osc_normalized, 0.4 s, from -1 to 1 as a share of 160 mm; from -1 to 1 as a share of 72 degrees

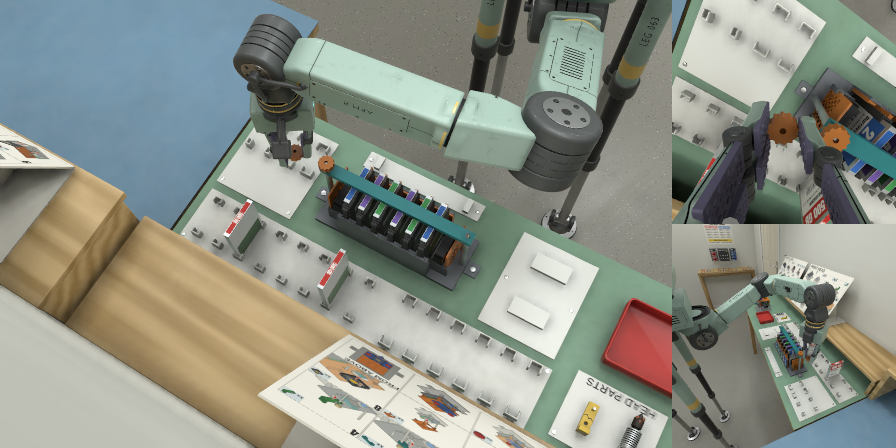R 582 -315 155, 0 -1 -100, -39 92 -1, 23. Base. Camera 1029 35 1146, -33 -22 -92, -39 92 -9

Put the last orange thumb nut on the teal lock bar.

[0.064, 0.540, 0.102, 0.002, 0.002, 0.357, 1.00, 0.000, 0.000, 0.000]
